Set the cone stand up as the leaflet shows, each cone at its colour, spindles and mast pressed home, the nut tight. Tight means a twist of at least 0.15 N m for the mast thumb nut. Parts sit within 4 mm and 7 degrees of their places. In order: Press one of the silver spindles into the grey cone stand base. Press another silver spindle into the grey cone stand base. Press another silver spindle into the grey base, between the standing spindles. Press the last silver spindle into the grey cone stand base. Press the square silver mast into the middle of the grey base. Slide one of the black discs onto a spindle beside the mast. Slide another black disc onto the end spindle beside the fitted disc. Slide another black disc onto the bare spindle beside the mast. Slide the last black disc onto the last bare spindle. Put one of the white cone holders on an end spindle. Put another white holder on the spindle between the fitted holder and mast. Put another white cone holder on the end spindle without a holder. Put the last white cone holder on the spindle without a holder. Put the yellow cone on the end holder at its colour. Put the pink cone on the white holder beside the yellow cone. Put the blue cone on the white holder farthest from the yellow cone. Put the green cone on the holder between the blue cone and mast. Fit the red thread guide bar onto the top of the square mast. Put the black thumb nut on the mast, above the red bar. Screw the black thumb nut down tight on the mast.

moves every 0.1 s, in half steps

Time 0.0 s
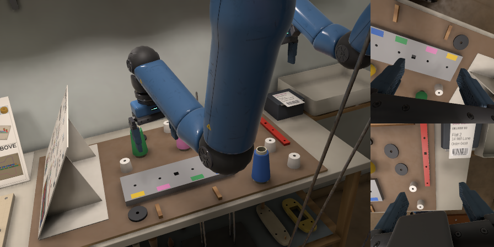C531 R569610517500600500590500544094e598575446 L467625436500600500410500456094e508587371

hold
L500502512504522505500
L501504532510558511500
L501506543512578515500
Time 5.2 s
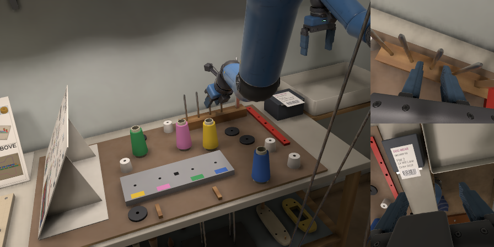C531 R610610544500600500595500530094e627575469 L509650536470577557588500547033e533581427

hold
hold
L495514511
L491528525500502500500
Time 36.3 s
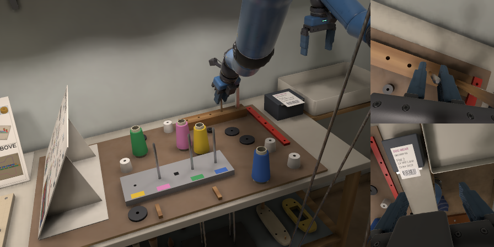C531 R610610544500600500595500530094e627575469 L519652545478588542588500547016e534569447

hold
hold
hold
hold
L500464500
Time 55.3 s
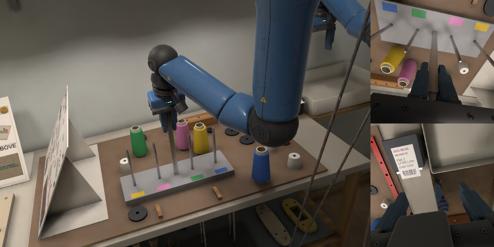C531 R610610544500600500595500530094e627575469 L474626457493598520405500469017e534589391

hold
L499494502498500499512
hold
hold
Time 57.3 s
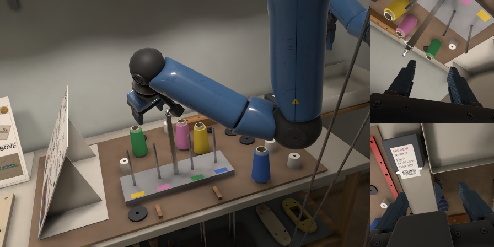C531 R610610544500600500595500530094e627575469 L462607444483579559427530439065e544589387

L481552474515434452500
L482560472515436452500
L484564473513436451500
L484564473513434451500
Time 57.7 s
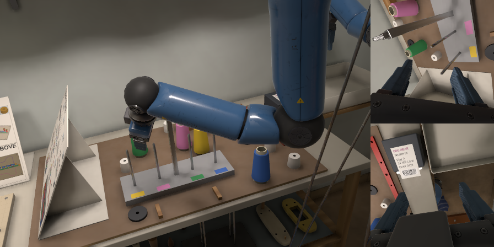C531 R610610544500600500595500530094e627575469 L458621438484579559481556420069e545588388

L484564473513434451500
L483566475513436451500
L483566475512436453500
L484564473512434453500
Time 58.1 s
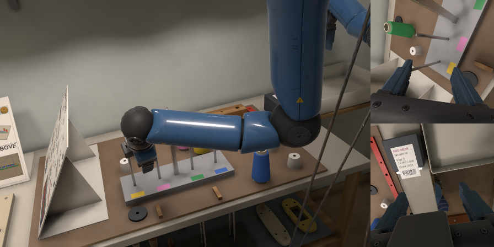C531 R610610544500600500595500530094e627575469 L455636433483579559542560432069e544589389

L484564473513434451500
L482564472515434452500
L484566473513434451500
L483566475513436451500
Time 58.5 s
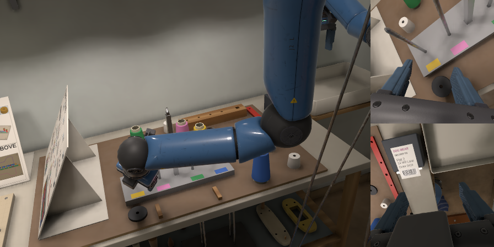C531 R610610544500600500595500530094e627575469 L451648428483579560583544465069e540589390

L483566475512436453500
L484564473512436453500
L485560476511438455500
L486552478511446461500
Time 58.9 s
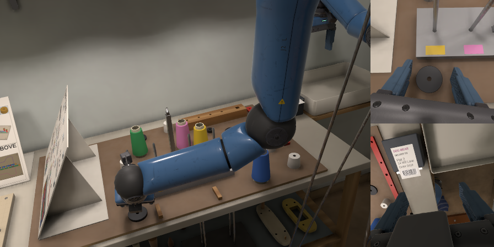C531 R610610544500600500595500530094e627575469 L448663422483579559599510514069e532589390

L491530485506468476500
hold
hold
hold
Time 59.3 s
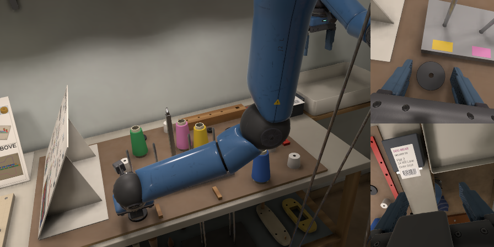C531 R610610544500600500595500530094e627575469 L446667420483579559596500528069e529589390

L502500501
L500502500
L499510502
L501518503500498500460
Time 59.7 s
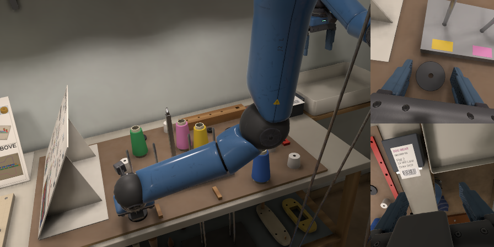C531 R610610544500600500595500530094e627575469 L446668421483579559596500528069e529589390

L501518503500498500460
L500512500500500500460
L498506499
hold
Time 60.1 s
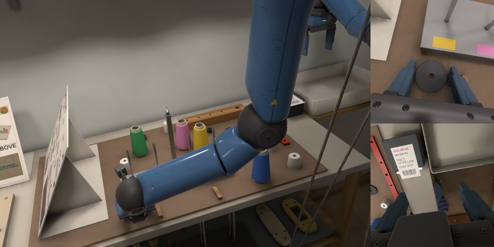C531 R610610544500600500595500530094e627575469 L446671421483579559596500528055e528589390

L503500499500500500460
L500500500500500500490
L500500500500500500490
L500500500500500500490
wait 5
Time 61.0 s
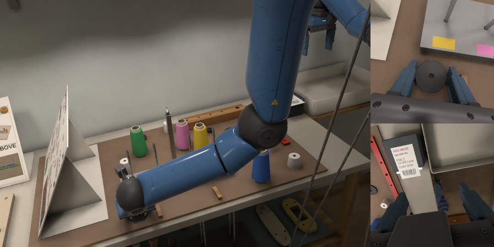C531 R610610544500600500595500530094e627575469 L447671421483579559596500528054e528589390

L501470503500502500500
L503440508500506500500
L511422520500512500500
L517414531500518500500
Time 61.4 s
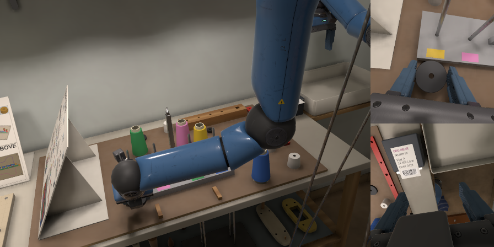C531 R610610544500600500595500530094e627575469 L448657424486579560598500522054e532589390

L521414542500524500500
L523416547503528499500
L524418550503530499500
L524418550501530498500
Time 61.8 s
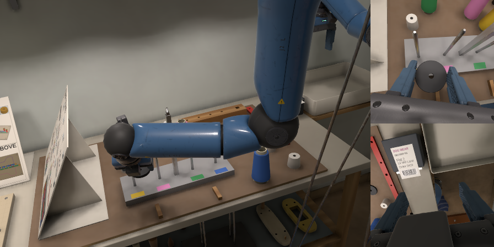C531 R610610544500600500595500530094e627575469 L453639434499579561600500502054e534589390

L526422551501532498500
L527432553502534501500
L527454553502534501500
L527478553501534498500
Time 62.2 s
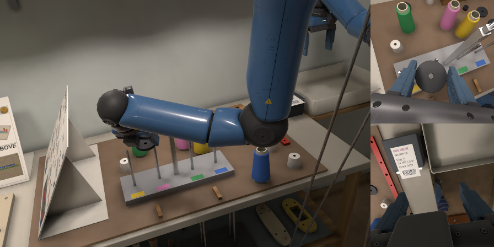C531 R610610544500600500595500530094e627575469 L459627445514579560597500477054e529589391

L526502551501530498500
L521516542500526500500
L512514523500516500500
L504504506
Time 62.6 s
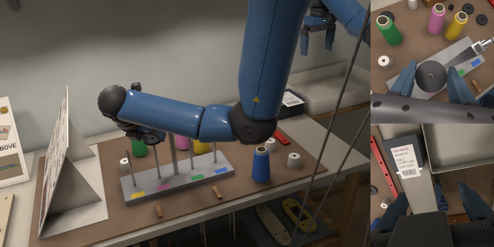C531 R610610544500600500595500530094e627575469 L462629453523579556593500462054e524588394

hold
hold
hold
hold
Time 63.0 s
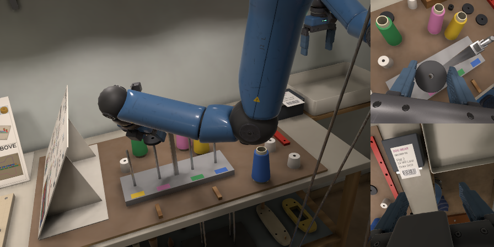C531 R610610544500600500595500530094e627575469 L463629453523579557593500462054e524588394

L500506500
L500512500
L500520500
L500526500
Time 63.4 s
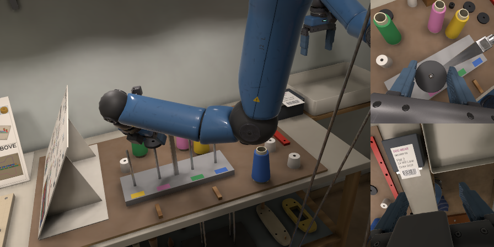C531 R610610544500600500595500530094e627575469 L463633453523579557593500462054e524588394

L500538500
L500550500
L500564500
L500576500
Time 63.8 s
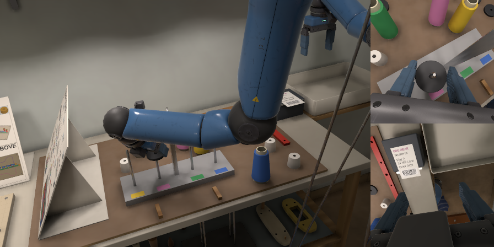C531 R610610544500600500595500530094e627575469 L463645453524579557592500462054e524588394

L501582498
L501582498
L498570499
L500554500500500500514
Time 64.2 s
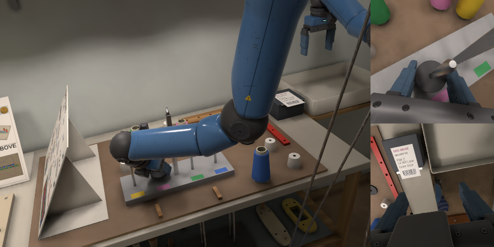C531 R610610544500600500595500530094e627575469 L463662453524579557592500462054e520587395

L500534500
L500516500
hold
hold
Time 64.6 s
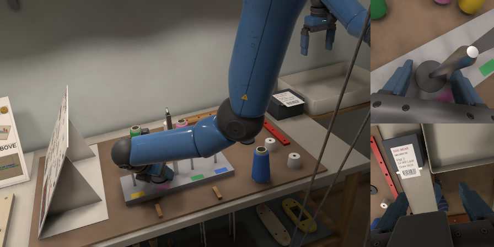C531 R610610544500600500595500530094e627575469 L463665453524579557592500462068e518587396

hold
hold
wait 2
L500468500
L502432501
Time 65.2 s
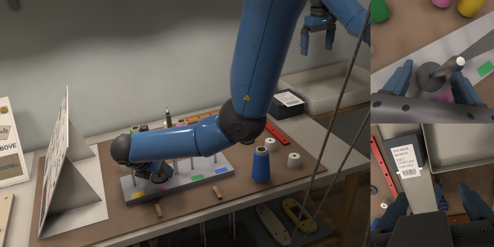C531 R610610544500600500595500530094e627575469 L462662453524579557593500462068e519587396

L504408500
L504396502500500500500
L505392502
L505392502
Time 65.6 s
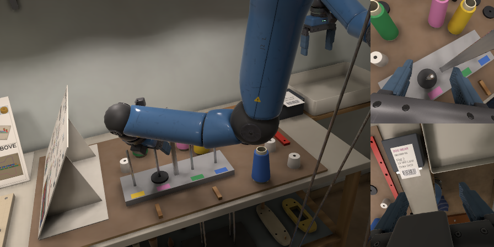C531 R610610544500600500595500530094e627575469 L463638453523579557593500462068e525588394

L503392503
L503392503
L503392503
L507394505501500498500
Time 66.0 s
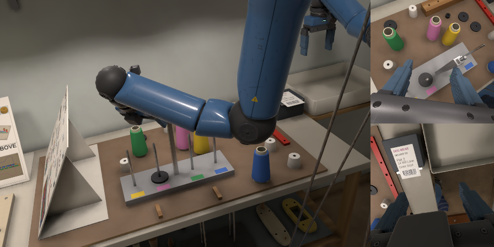C531 R610610544500600500595500530094e627575469 L464615454523579557593500463068e524588394

L514408508
L523430512
L540462524500498500500
L554494537501496498500
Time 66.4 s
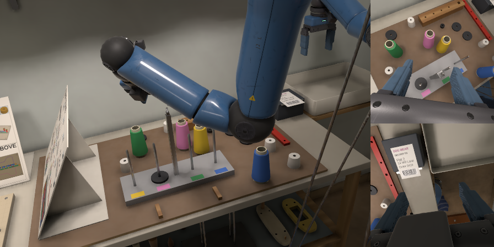C531 R610610544500600500595500530094e627575469 L470602458522579557593500464068e523588395

L567524545503496499500
L575544548502496501510
L577554549500496500500
L575558548
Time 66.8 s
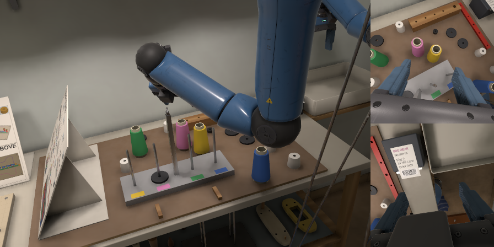C531 R610610544500600500595500530094e627575469 L486612469521579557594500467078e535589391

L574560546502496501500
L573560548502496501500
L573562548501496498500
L571562547501496498500
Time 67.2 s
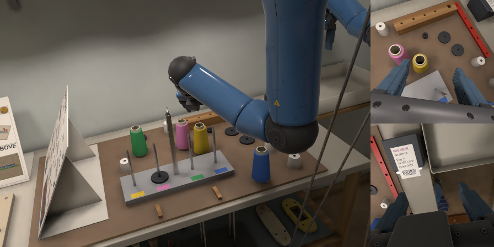C531 R610610544500600500595500530094e627575469 L503626479519579558595499469078e541589384

L572564545502496501500
L572564545502496501500
L570566544502496501500
L567568545500496500500
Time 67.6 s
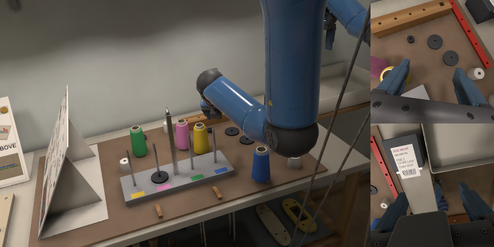C531 R610610544500600500595500530094e627575469 L518640489517579559596500472078e540588381

L564574544500496500500
L561576540503496499500
L560580538
L557578539500496500500
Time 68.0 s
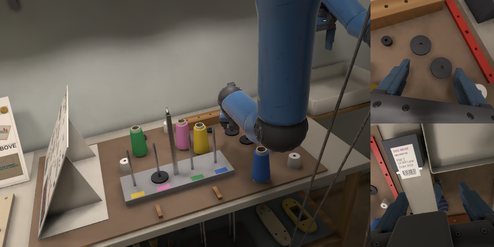C531 R610610544500600500595500530094e627575469 L532657498516579560597500475078e536589386

L551566533
L540552524
L522530514
hold
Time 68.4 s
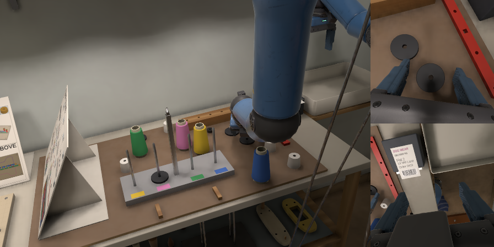C531 R610610544500600500595500530094e627575469 L539667503515579560597500476078e535589394

hold
hold
hold
L499512497
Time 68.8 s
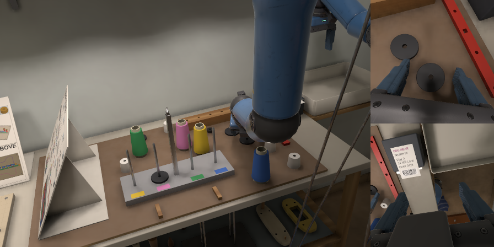C531 R610610544500600500595500530094e627575469 L539667503515579560597500476078e535589395

L500522496500498500460
L501520498500498500460
L500512500500500500460
L500506500
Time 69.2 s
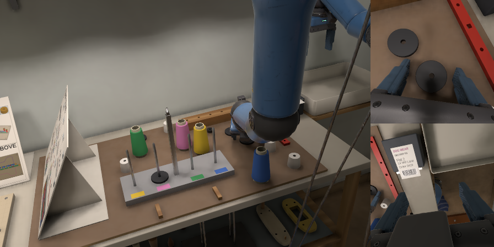C531 R610610544500600500595500530094e627575469 L539671503515579560597500476070e535589396

hold
L501500498500500500460
L501500498500500500490
L500500500500500500490
L500500500500500500490
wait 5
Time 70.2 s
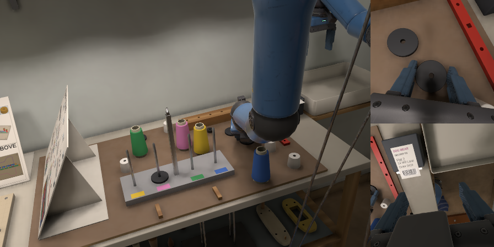C531 R610610544500600500595500530094e627575469 L539671502515579560597500476054e535589396

L495466498
L486430492500498500500
L465416480500494500500
L447416468500490500500
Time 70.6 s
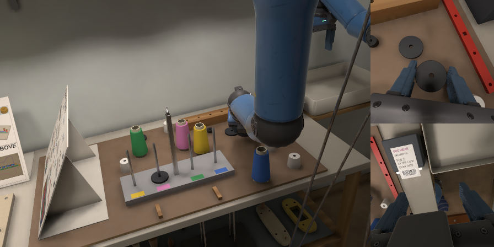C531 R610610544500600500595500530094e627575469 L535659500514579560598500478054e536589389

L435420460500488500500
L426424459500488500500
L425426458500488500500
L425426458500488500500
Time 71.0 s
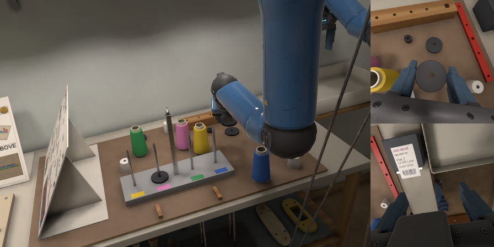C531 R610610544500600500595500530094e627575469 L520641491509579561599499487054e539588380

L425426458500488500500
L425426458499486502500
L425426456499486502500
L425426456500488500500
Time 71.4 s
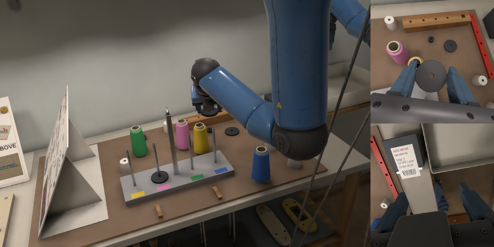C531 R610610544500600500595500530094e627575469 L503625482502579562600500496054e543588378

L425426458500488500500
L424426460500488500500
L423428457500486500500
L419432455499486502500
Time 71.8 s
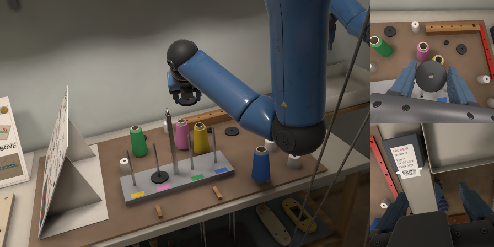C531 R610610544500600500595500530094e627575469 L489611473498578562600499504054e543588383

L414450451497486501500
L407470448498484499500
L404496444500484500500
L406522445500484500500
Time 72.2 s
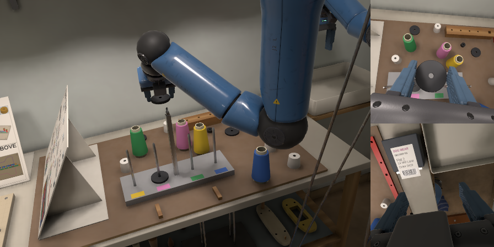C531 R610610544500600500595500530094e627575469 L468602461490579561599499517054e537589389

L416550452499486502500
L425572458499488502500
L433584459500488500500
L436584463499488502500
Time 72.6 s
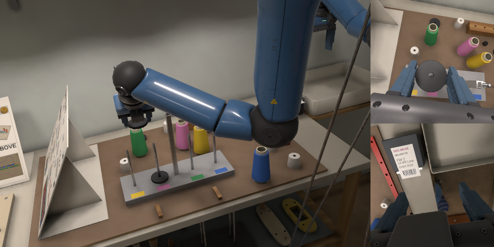C531 R610610544500600500595500530094e627575469 L451616451485579560597499525054e533589391

L446576469499490502500
L460562476499492502500
L478536486
L492512494
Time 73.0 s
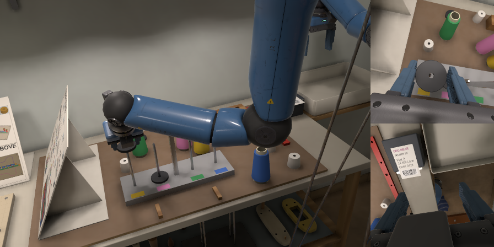C531 R610610544500600500595500530094e627575469 L442629446481579559595500531054e531589391

hold
hold
hold
hold
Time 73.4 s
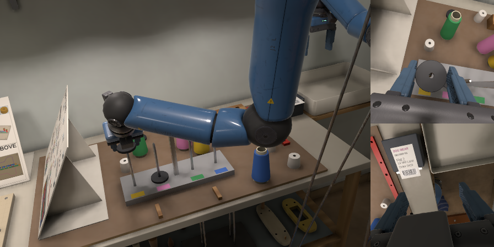C531 R610610544500600500595500530094e627575469 L442629446481579559595500531054e531589391

L499504502
L498510505
L498516504
L502526501
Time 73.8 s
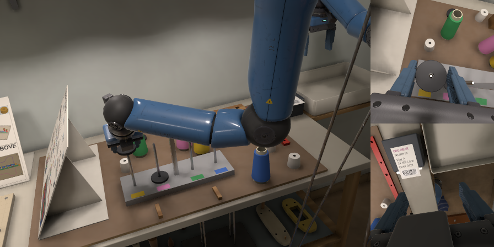C531 R610610544500600500595500530094e627575469 L442632447481579559595500531054e530589391

L503538499
L501550498
L500564500
L500576500
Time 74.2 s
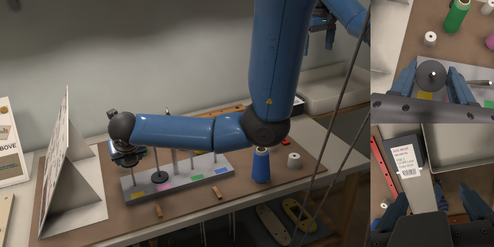C531 R610610544500600500595500530094e627575469 L442645447481579559595500531054e530589391

L500582500
L501582498
L501570498
L501554498500500500514
